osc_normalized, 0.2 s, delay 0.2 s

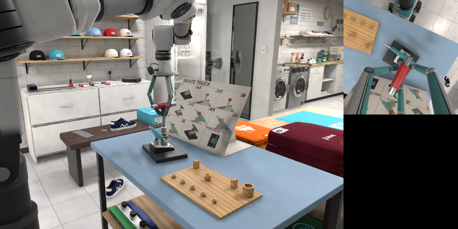R 555 193 175, 0 0 -100, 9 100 0, 15, tips 0 -14 199, 13 6 199, -12 7 199. Base. Camera 28 -695 437, 52 82 -25, 84 -54 0

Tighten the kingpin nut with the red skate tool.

[0.000, 0.000, 0.000, 0.000, 0.000, 0.000, 1.00, 0.000, 0.000, 0.000, -0.010, 0.003, -0.001, 0.000, 0.000, 0.000, 0.000, 0.000, 0.000]
